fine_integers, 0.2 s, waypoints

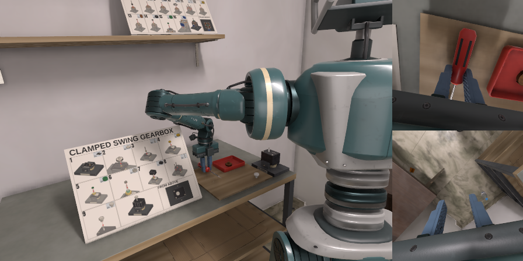R 391 -229 179, 0 0 -100, -1 100 0, 41. L 423 373 38, 0 0 -100, 53 -85 0, 21. Base. Camera -549 346 530, 95 6 -30, 5 -100 -6
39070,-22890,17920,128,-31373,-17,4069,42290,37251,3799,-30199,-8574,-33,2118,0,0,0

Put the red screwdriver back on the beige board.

39030,-22888,17919,125,-31359,-20,4069,42271,37289,2963,-30194,-8582,-83,3,-19,11,1
